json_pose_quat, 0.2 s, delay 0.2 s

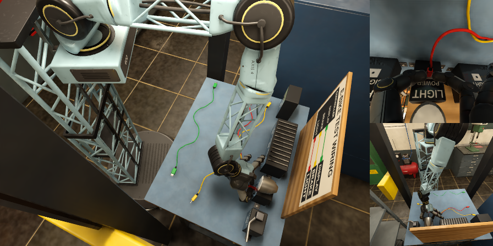R 626 -314 56, 52 -9 -85, 26 96 6, 10, tips 0 -22 157, 30 127 155, 0 12 159, -30 127 155. Base. Camera 409 -576 1038, -7 50 -86, 100 4 -5
{"arm": {"position": [0.626, -0.314, 0.056], "rotation": [0.273, 0.133, 0.953, -0.009], "gripper": 0.010, "thumb": [0.000, -0.022, 0.157], "index": [0.030, 0.127, 0.155], "middle": [0.000, 0.012, 0.159], "ring": [-0.030, 0.127, 0.155]}, "base": [0.000, 0.000, 0.000]}

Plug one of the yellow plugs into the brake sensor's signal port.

{"arm": {"position": [0.574, -0.313, 0.074], "rotation": [0.270, 0.253, 0.928, -0.037], "gripper": 0.034, "thumb": [0.000, -0.031, 0.158], "index": [0.030, 0.125, 0.156], "middle": [0.000, 0.025, 0.160], "ring": [-0.030, 0.126, 0.155]}}
